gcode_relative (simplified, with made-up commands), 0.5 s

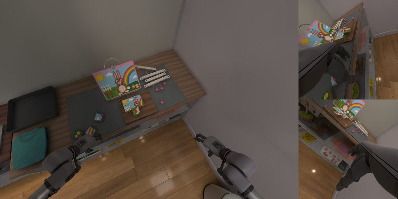R 260 -330 95, 0 0 -100, 86 52 0, 96, tips 15 -12 123, 26 105 124, 5 106 125, -11 40 66, -27 38 60. L 259 331 96, 0 0 -100, -85 53 0, 60, tips 15 -9 124, 24 -84 126, 5 -84 126, -11 -40 66, -27 -38 59. Base. Head 1 64. Camera 221 1 832, 43 1 -90, 2 -100 0

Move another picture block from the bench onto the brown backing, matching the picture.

T2 G91 G1 X0.0 Y0.0 Z0.0 A0.0 B0.0 C0.0 S59.7
M100 (base) 69.9 75.9 17.5
